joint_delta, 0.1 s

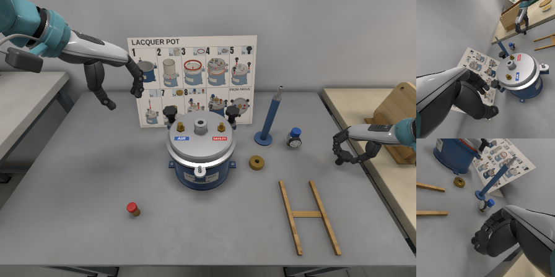R joints 75 81 -81 98 103 -42 -34, 493 -401 830, 0 -1 -100, 76 65 -1, 29, tips 15 24 124, 21 68 125, 4 68 125. L joints 105 57 -75 115 90 -69 16, 499 177 1033, 0 0 -100, -71 70 0, 42, tips 15 -18 125, 21 -75 125, 4 -75 125. Torso joints 233. Base. Head 0 50. Camera 176 0 1282, 64 0 -77, 0 -100 0

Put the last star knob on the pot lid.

R526509523536492454524485t501514497i500492498m500494498 Lt500500500i500499500m500500500 B500500500
